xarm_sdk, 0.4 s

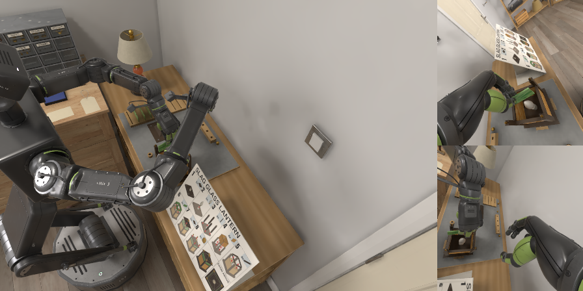R 523 -263 433, 0 1 -100, 65 76 1, 41, tips 15 19 124, 24 75 126, 6 75 125, -10 41 66, -22 39 59. L 446 -152 247, 0 -5 -100, -4 100 -5, 0, tips 15 -41 124, 23 -53 126, 5 -54 125, -10 -41 58, -20 -38 54. Base. Camera 101 -791 1130, 44 43 -78, 77 -64 8
right.set_servo_cartesian([522.8, -262.5, 432.5, 179.7, -0.5, 139.6])
right.set_gripper_position(363)
right.move_thumb(15.0, 18.7, 124.3)
right.move_index(24.1, 74.7, 125.6)
right.move_middle(6.2, 74.8, 125.1)
right.move_ring(-9.8, 40.7, 65.5)
right.move_little(-21.7, 39.2, 59.2)
left.set_servo_cartesian([445.8, -152.1, 246.9, -177.3, -0.3, -177.6])
left.set_gripper_position(0)
left.move_thumb(15.0, -40.6, 124.1)
left.move_index(23.3, -53.3, 125.6)
left.move_middle(5.4, -53.9, 124.8)
left.move_ring(-9.6, -41.1, 57.7)
left.move_little(-20.4, -38.3, 54.1)
base.move(0.0, 0.0, 0.0)

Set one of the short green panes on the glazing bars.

right.set_servo_cartesian([522.6, -263.1, 432.3, 179.7, -0.5, 139.6])
right.set_gripper_position(366)
right.move_thumb(14.5, 18.9, 124.3)
right.move_index(24.2, 75.4, 125.6)
right.move_ring(-9.8, 40.7, 65.6)
right.move_little(-21.1, 39.3, 58.4)
left.set_servo_cartesian([444.0, -217.6, 237.4, -176.4, 0.1, -189.9])
left.move_thumb(17.3, -57.0, 117.7)
left.move_index(21.3, -44.3, 121.9)
left.move_middle(5.7, -47.5, 121.6)
left.move_ring(-9.7, -41.2, 57.2)
left.move_little(-19.9, -38.4, 54.3)
